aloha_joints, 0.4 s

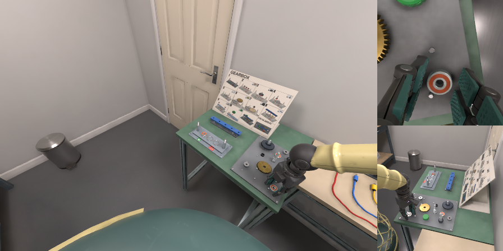R joints 124 26 40 127 -82 -46 -59, 559 -75 21, 1 1 -100, -59 -80 -1, 40. Torso joints 656. Camera 115 51 641, 57 45 -69, 63 -78 0
[2.156, 0.449, 0.703, 2.213, -1.430, -0.809, -1.030, 0.36, 0.656]

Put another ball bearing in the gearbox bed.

[2.157, 0.449, 0.704, 2.214, -1.429, -0.809, -1.030, 0.00, 0.656]
